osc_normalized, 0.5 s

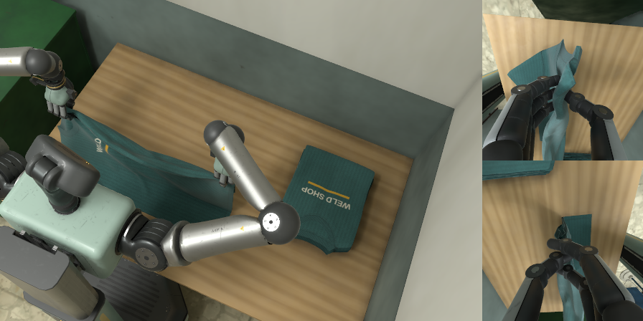R 392 -298 265, 0 -1 -100, -100 0 0, 0, tips 0 8 141, 23 -13 139, 0 20 152, -23 -12 140. L 389 276 262, 0 0 -100, 100 0 0, 4, tips 0 8 142, 23 -10 146, 0 -13 146, -23 -10 145. Base. Camera -246 -539 1671, 45 14 -88, 41 -91 6

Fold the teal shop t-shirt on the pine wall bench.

[0.136, -0.005, -0.131, 0.000, 0.000, 0.000, 1.00, 0.000, 0.000, 0.000, 0.000, 0.000, 0.000, 0.000, 0.000, 0.000, 0.000, 0.000, 0.000, 0.125, 0.005, -0.139, 0.000, 0.000, 0.000, 1.00, 0.000, 0.000, 0.000, 0.000, 0.000, 0.000, 0.000, 0.000, 0.000, 0.000, 0.000, 0.000, 0.000, 0.000, 0.000]
